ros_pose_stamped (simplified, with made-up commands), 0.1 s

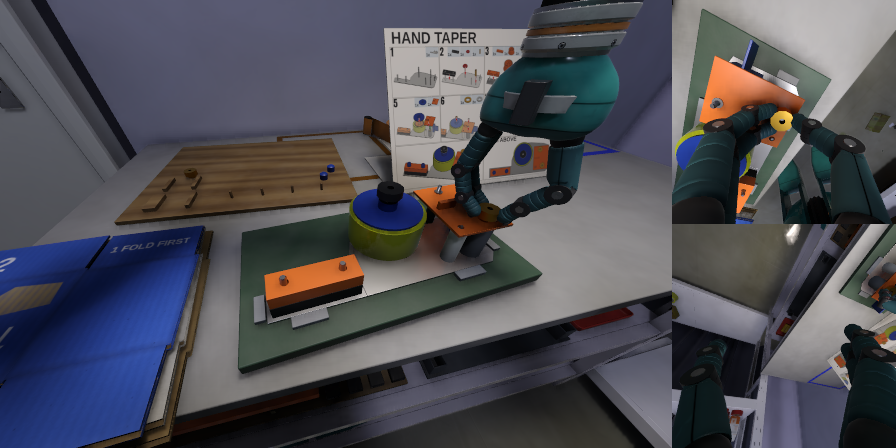R 343 -250 275, 32 -12 -94, 35 94 0, 126, tips 0 -75 146, 12 74 147, -12 74 147. L 466 -24 96, -1 -6 -100, -38 -92 6, 13, tips 0 16 145, 12 -15 146, -12 -14 146. Base. Head 28 40. Camera 183 40 254, 68 36 -64, 47 -88 0
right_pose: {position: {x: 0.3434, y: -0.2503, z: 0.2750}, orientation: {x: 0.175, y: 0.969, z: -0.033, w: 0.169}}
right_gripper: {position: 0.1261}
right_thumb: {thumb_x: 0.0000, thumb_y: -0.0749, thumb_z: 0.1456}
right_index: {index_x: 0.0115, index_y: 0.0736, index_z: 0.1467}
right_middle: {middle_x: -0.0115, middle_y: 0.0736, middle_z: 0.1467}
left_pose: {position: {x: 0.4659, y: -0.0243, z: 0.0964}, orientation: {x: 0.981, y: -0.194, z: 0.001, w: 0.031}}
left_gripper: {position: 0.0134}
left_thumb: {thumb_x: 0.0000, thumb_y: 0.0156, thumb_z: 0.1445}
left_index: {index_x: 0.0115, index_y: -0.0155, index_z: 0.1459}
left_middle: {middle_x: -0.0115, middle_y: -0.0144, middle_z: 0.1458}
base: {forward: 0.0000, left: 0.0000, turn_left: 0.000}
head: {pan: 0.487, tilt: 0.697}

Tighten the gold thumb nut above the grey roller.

right_pose: {position: {x: 0.3436, y: -0.2502, z: 0.2750}, orientation: {x: 0.175, y: 0.969, z: -0.033, w: 0.169}}
left_pose: {position: {x: 0.4678, y: -0.0234, z: 0.0974}, orientation: {x: 0.978, y: -0.204, z: 0.002, w: 0.031}}
left_gripper: {position: 0.0002}
left_thumb: {thumb_x: 0.0000, thumb_y: 0.0066, thumb_z: 0.1415}
left_index: {index_x: 0.0115, index_y: -0.0084, index_z: 0.1438}
left_middle: {middle_x: -0.0115, middle_y: -0.0083, middle_z: 0.1437}
base: {forward: 0.0002, left: 0.0000, turn_left: 0.000}
head: {pan: 0.487, tilt: 0.696}
